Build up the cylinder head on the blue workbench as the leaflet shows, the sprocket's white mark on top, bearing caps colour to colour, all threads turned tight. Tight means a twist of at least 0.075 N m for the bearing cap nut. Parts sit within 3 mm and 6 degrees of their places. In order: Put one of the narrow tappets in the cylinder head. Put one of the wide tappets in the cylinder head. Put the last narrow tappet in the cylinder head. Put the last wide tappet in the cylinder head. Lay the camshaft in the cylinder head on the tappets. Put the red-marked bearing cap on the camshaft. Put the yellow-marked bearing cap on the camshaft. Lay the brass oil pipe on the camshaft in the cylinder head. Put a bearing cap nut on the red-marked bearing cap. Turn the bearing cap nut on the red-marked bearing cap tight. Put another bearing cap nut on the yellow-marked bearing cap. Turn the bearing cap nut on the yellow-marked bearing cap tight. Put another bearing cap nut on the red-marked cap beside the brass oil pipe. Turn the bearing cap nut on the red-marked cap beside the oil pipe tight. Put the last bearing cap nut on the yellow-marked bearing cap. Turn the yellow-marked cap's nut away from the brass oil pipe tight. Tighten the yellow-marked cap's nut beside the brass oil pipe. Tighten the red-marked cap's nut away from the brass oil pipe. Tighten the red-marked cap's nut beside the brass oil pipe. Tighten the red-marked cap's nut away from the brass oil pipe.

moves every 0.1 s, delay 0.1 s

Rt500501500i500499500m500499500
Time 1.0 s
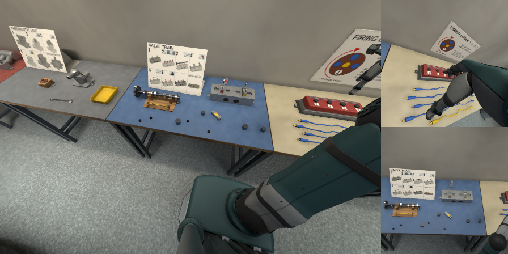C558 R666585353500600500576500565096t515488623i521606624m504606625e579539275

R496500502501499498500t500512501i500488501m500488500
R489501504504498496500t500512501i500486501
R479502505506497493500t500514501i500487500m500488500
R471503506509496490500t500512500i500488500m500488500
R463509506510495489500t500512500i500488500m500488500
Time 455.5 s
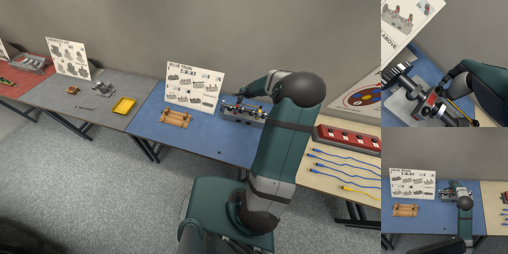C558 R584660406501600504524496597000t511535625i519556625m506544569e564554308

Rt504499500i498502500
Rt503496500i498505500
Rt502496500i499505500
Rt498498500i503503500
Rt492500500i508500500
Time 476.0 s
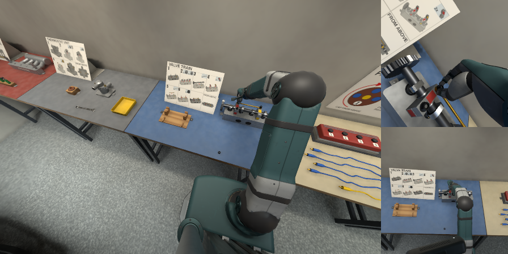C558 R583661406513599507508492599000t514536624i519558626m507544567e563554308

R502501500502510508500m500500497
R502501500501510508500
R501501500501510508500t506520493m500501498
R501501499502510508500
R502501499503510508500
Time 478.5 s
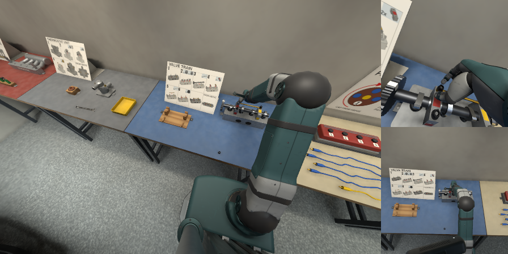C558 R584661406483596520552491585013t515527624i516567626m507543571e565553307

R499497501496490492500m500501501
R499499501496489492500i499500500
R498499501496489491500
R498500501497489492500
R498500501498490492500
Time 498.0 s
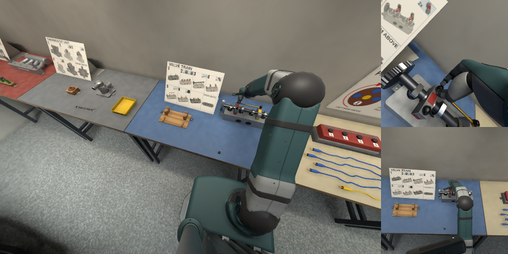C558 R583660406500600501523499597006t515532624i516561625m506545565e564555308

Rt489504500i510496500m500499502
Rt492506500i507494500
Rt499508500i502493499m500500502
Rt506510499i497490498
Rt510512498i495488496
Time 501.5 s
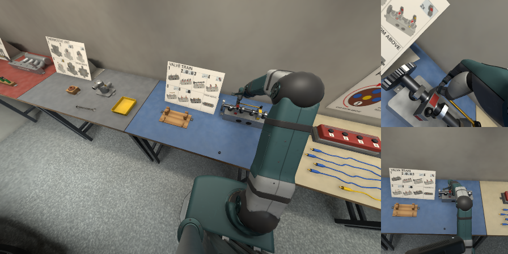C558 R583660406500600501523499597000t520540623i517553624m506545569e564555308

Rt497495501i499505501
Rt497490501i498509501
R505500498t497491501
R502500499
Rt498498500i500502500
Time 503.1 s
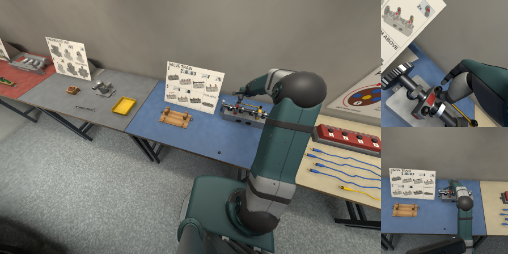C558 R583658406500600501523499597010t515529624i515564625m507545573e564554307

R500480500
R500490500
hold
hold
B499500500
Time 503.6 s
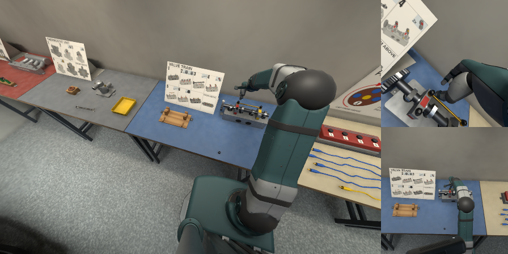C558 R583649406500600501523499597010t515529624i515564625m507544574e563550304

B491500500
B476500500
B460500499
B450500499
R500498498 B448500499
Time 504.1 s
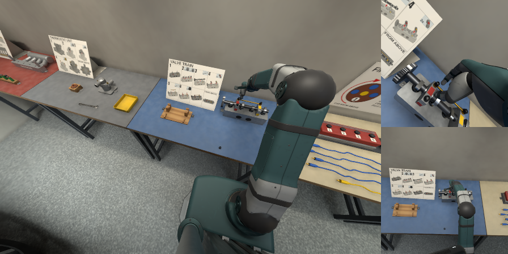C558 R583649406500600501523499597010t515529624i515564625m507544574e563550306

B455500500
B468500500
B484500500
hold
hold
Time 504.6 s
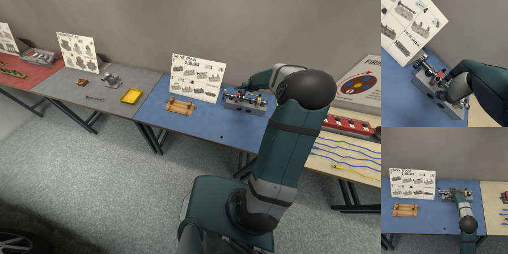C558 R583649406501600502523498597010t515529624i515564625m507544574e563550305

hold
hold
hold
hold
hold
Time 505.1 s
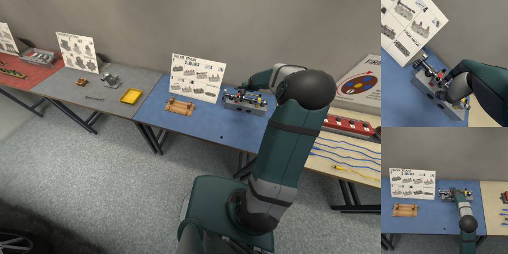C558 R583649406500600501523499597010t515529624i515564625m507544574e563550304

hold
R498492495501500500500t500497500i500503500
R494486490503499499500
R488492479508499498500
R483504469513498497500
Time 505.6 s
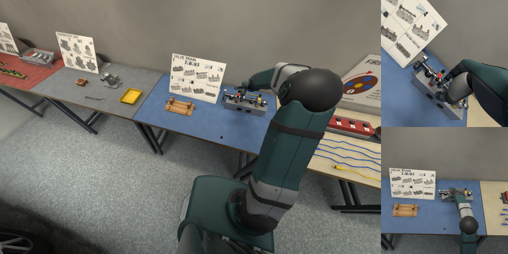C558 R582646403501600505522495597013t515527624i516567625m507544574e562548301

R481513465517498496500
R481518464517498496500
R479522461512498498500
R476526458507497499500
R476529458503497500500
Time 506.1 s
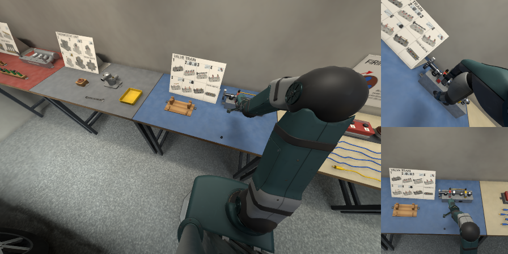C558 R572654385506595530518469594014t515526624i516567625m507544574e558541291

R476530459499496500500
R477531461494496501500
R478532463491496502500
R480529469487496502500
R484526475484497502500
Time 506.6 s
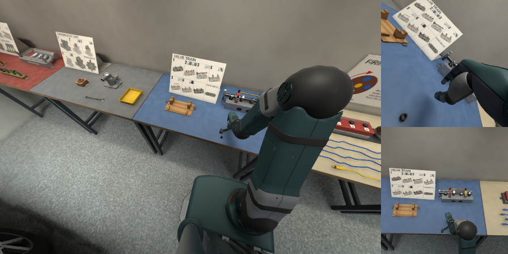C558 R560670364503597524511476596014t515526624i516567625m507544574e556542294

R486525479485497502500
R488525482488498501500
R492523488492498501500
R496518494
R498511498
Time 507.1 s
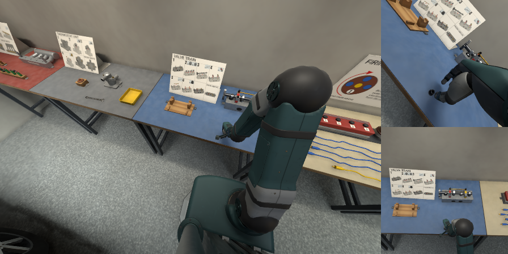C558 R554683354500600503508497600014t515526624i516567625m507544574e554546299

hold
R500500500499500500500
hold
hold
R500500500
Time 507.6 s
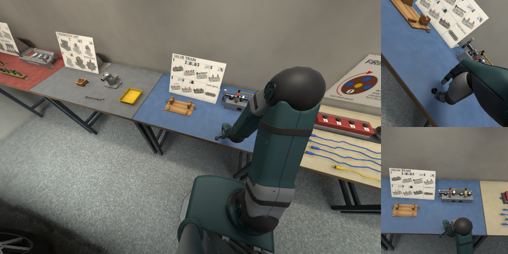C558 R554685354500600502507498600014t515526624i516567625m507544574e554548302

hold
hold
R499500500
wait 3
R501505501
R501511501501500500500
R500515501
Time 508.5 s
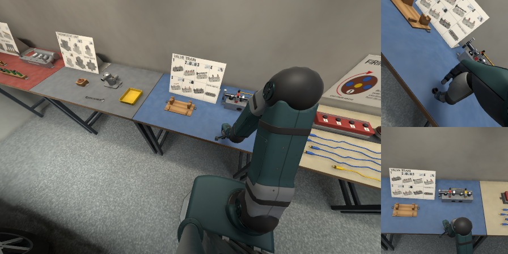C558 R554686354500600502507498600014t515526624i516567625m507544574e554548303

R500515501
R500511500
R500508500
hold
hold
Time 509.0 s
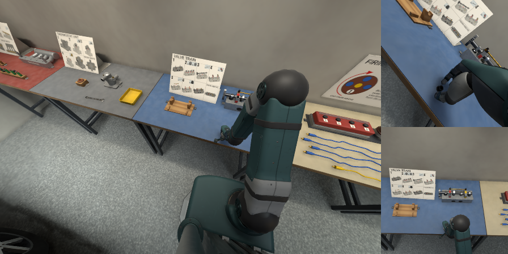C558 R554692354500600503507497600014t515526624i516567625m507544574e554554309

R501501500
hold
Rt500506500i500495500
hold
Ri500495500
Rt500505500i500495500
Rt500505500i500495500
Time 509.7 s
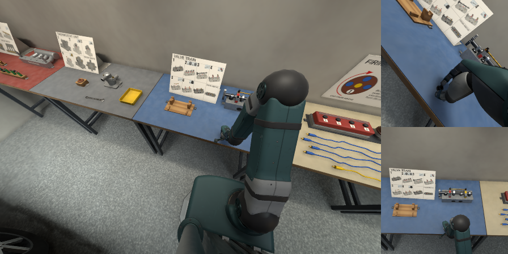C558 R554692354500600503507497600008t515530625i516562625m507544574e554554309

Rt500505500i501495500
Rt500506500i501494500
Rt500504499i500497499
Rt500508497i500494497m500500499
Rt501511496i502491496m500500497
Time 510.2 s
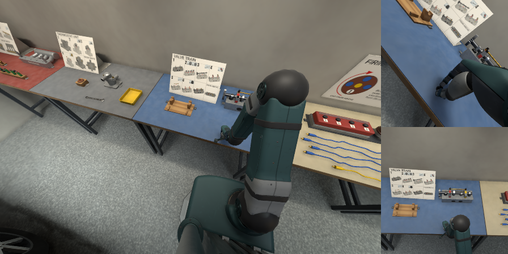C558 R554692354500600503507497600003t515533625i516558626m507544574e554554309

Rt501512496i502490496
Rm500500497
Rm500500497
Rm500500497
Rm500500497
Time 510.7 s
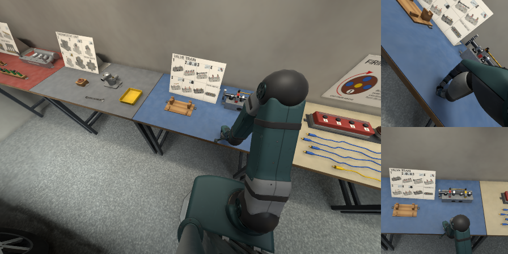C558 R554692354500600503507497600001t515534624i516557625m507544569e554554309

R500500500
R500498500m500500497
R500496500
R500492500m500500497
R500491500
R500494500
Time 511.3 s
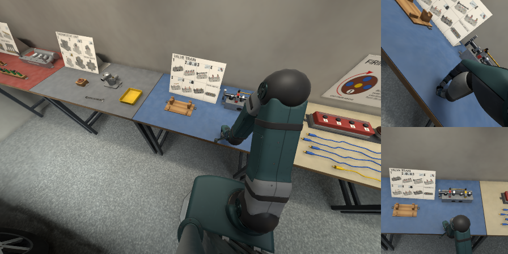C558 R554691354500600503507497600001t515534624i516557625m507544565e554552307

Rm500501499
hold
hold
R503489502500501500500
R507479505502502500500
R515474511508504499500
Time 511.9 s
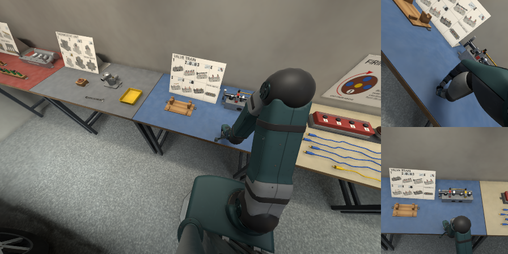C558 R554688354500600503508497600002t515534624i516557625m507545563e554550304

R523475516513505498500
R528478520516506498500
R530480521516507497500
R531481523512506498500
R533482526507506498500
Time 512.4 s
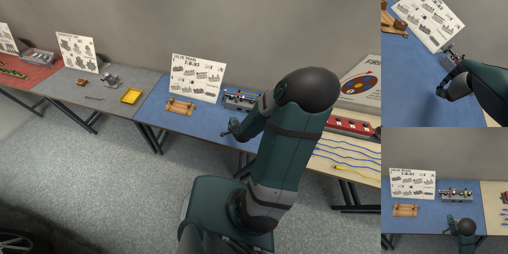C558 R566675364504597525517475595002t515534624i516557625m507545563e558546299

R535482527503506499500
R535482527502506499500
R535482527502506500500
R535483526501506500500
R535484527501505499500
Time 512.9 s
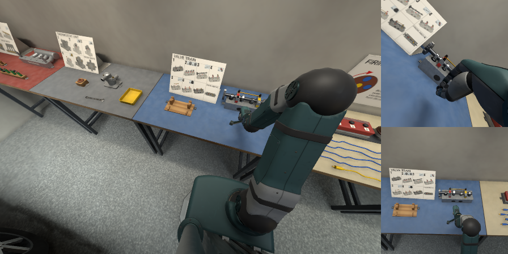C558 R583665378509595531526468591002t515534624i516557625m507545563e564546297

R535485527501505499500t502511497
R536486527501505499500
R536486527501504499500
R536486528497504501500
R535488529491504504500
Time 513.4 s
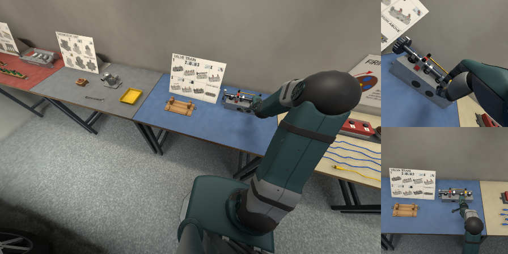C558 R601658393512594531534467588002t516534624i516557625m507545563e569548299

R533490527487504506500
R531492525485503506500
R529494523486502506500
R526499521488502505500
R518506514493502503500
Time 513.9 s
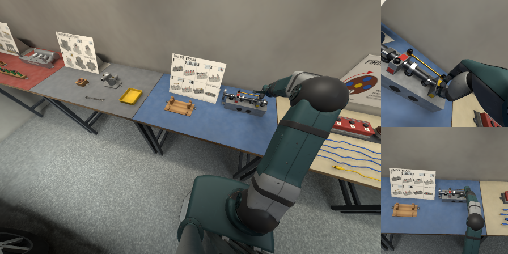C558 R617653406504600509541491591002t516534624i516557625m507545563e576557306

R510512507497501501500
R504509502
hold
hold
hold
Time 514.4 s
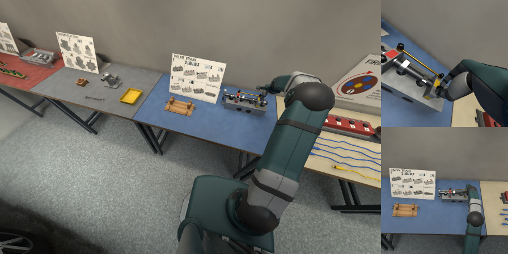C558 R623657410501600501543498590002t516534624i516557625m507545563e579564311

R500500500
R500502500501501500500
R500503499
R500504499
R500504500
R500505500
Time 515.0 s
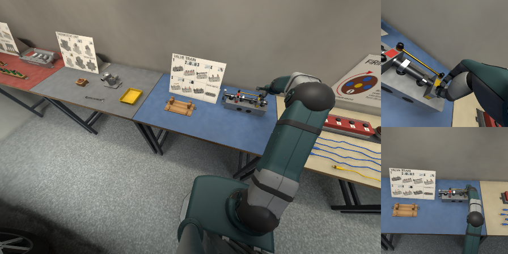C558 R623658410501600503544497590002t516534624i516557625m507545563e579564311

R500506500
R500506500
R500506500
R500504500
R500502500
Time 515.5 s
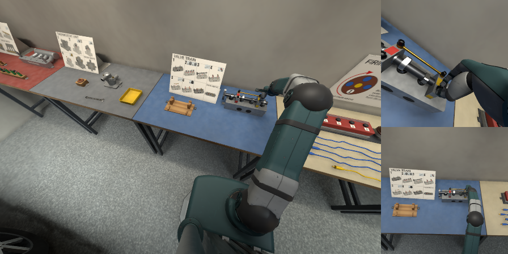C558 R623661410501600503544497590002t516534624i516557625m507545563e580565312

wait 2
Rt501505498i501495498m500500501
Rt500496500i500504500m500500502
Rt499496500i501505500m500500503
Rt495497500i505503500
Rt491501500i509499500m500500502
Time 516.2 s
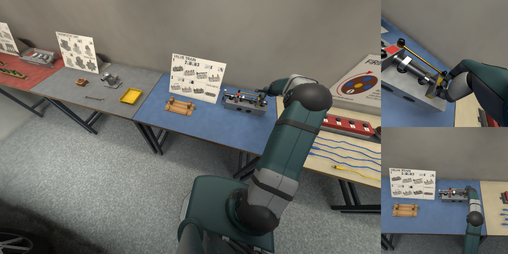C558 R623661410501600503544497590006t516531624i517560625m507545565e580565312

Rt489504500i510496500m500500502
Rt493506500i506494500
Rt499508500i500493499m500500502
Rt506510499i495490498
Rt509511498i494489496
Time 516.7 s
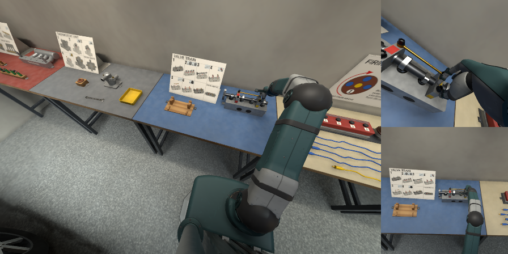C558 R623661410501600503544497590000t505536625i527555625m507545568e580565312

Rt510507499i496492498
Ri497493497
Rt510507498m500500501
Rt510508497i497492496
Rt510509497i496491496
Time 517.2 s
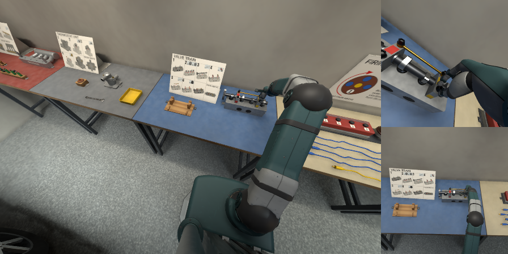C558 R623661410501600503544497590000t509536625i523554625m507545569e580565312

Rt510510497i496491496
Rt509511496i497490496
Rt508512496i498490496
Rt507513496i499489496
Rt503500500i498502500
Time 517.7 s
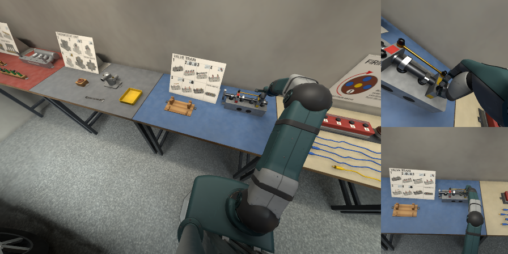C558 R623661410501600503544497590002t514534625i518556625m507545570e580565312

Rt503496500i499505500
hold
Rt498497500i503503500
Rt492500500i508500500
Rt488504500i510497500
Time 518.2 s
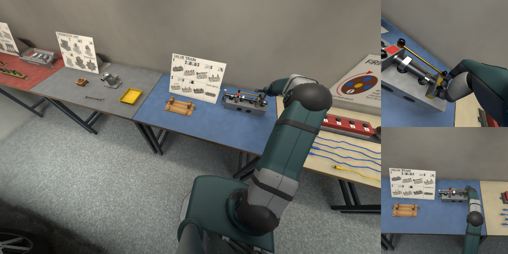C558 R623661410501600503544497590008t517530625i517561625m507545570e580565312

Rt489506500i509495500
Rt496507499i503494499
Rt504509499i498491498
Rt509511498i495488497
Rt510507499i495492498
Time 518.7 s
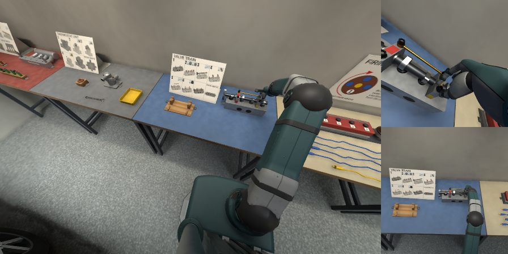C558 R623661410501600503544497590000t506537625i526554625m507545570e580565312

Rt510507499
hold
R500501500t509508497i497492496
Rt509509497i496492496
Rt509510496
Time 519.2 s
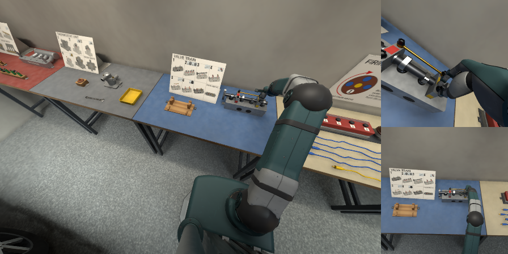C558 R623661410501600503544497590000t509536625i523554626m507545570e580565312

Rt510511496i497490496
Ri498490496
hold
Rt504500500i498501500
Rt503498500i499503500
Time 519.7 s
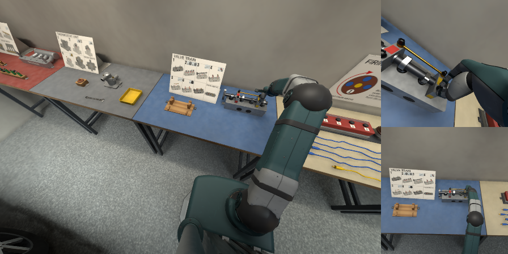C558 R623661410501600503544497590002t515534625i517556625m507545570e580565312

Rt502496500i499505500
Rt499497499i501504499
Rt494499500i506502500
Rt490502500i510498500
Rt488505500i510495500
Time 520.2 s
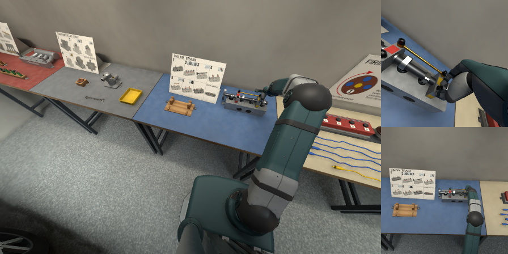C558 R623661410501600503544497590008t515530624i518562625m507545570e580565312

Rt493506500i506494500
Rt501508499i500492498
Rt507511498i495489497
Rt509511498i494488496
Rt510507499i496493498
